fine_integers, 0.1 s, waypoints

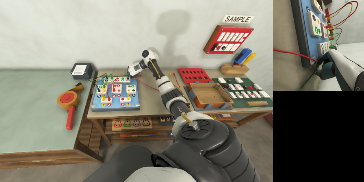R 591 -419 28, 55 -3 -84, 6 100 0, 0, tips 15 35 124, 16 56 125, 7 44 71, -10 41 63, -21 40 57. Base. Head -38 46. Camera 96 -55 578, 48 -42 -77, -61 -79 5
59072,-41852,2837,831,25589,-234,41,1463,3463,12436,1605,5643,12492,653,4365,7136,-961,4112,6251,-2147,4035,5652,0,0,0,-6623,8060

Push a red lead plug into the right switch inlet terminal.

58990,-41727,2687,787,25504,-384,574,1470,3232,12436,1530,6156,12541,652,4368,7179,-962,4111,6330,-2136,4038,5762,-17,-7,7,-6587,8063
